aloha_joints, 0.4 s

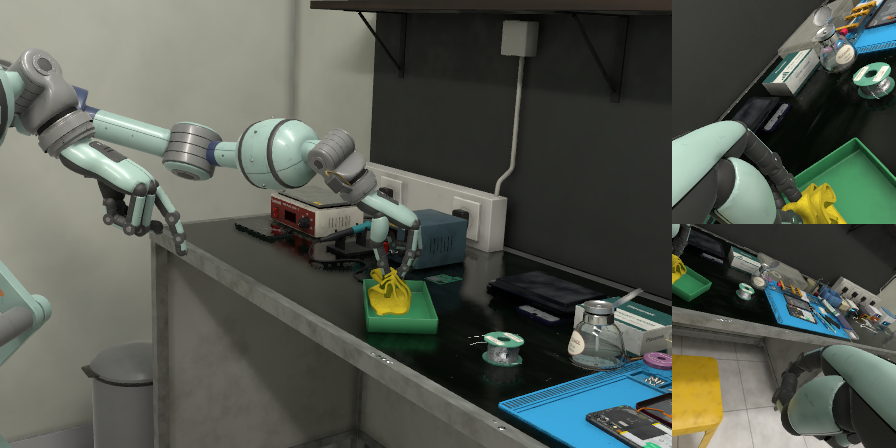R joints 92 57 -80 130 -117 84 -112, 488 -187 192, 1 0 -100, 100 9 1, 0, tips 33 78 94, 29 109 121, 5 40 64, -10 38 59. L joints 70 24 -59 61 36 -70 45, 765 226 74, 4 1 -100, -98 -22 -4, 6, tips 15 -33 125, 24 -54 126, 6 -54 125, -10 -40 65. Torso joints 318. Camera 911 -1066 460, -18 95 -23, 98 20 4
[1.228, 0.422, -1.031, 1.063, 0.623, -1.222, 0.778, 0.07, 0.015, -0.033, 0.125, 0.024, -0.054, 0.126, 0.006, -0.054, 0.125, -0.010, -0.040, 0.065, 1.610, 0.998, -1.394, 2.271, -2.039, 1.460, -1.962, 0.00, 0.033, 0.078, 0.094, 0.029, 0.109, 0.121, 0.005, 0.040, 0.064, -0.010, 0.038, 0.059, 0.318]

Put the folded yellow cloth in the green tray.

[1.217, 0.396, -1.036, 1.012, 0.595, -1.200, 0.806, 0.00, 0.015, -0.037, 0.124, 0.023, -0.050, 0.125, 0.006, -0.052, 0.125, -0.010, -0.040, 0.065, 1.610, 0.997, -1.394, 2.272, -2.039, 1.460, -1.961, 0.00, 0.033, 0.078, 0.094, 0.029, 0.109, 0.122, 0.005, 0.040, 0.064, -0.010, 0.038, 0.059, 0.318]
